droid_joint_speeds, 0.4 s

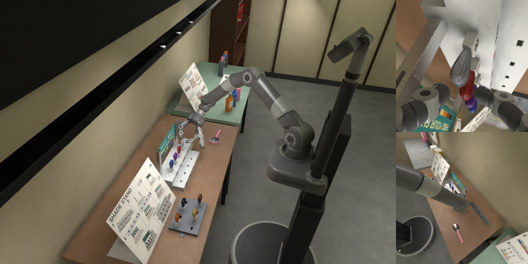R joints 30 56 10 83 -112 -69 -42, 710 -55 1008, 25 70 -67, -96 6 -29, 28, tips 0 -27 175, 30 123 158, 0 25 178, -30 124 158. Torso joints 884. Base. Camera 76 1270 2100, 31 -75 -58, -92 -40 3

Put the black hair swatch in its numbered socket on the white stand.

[-0.11, -0.40, 0.02, 0.62, 0.08, 0.34, -0.23, 0.81, 0.000, 0.000, 0.000, 0.000, 0.000, 0.000, 0.000, 0.000, 0.000, 0.000, 0.002, -0.002, 0.000, 0.000, 0.000, 0.000]
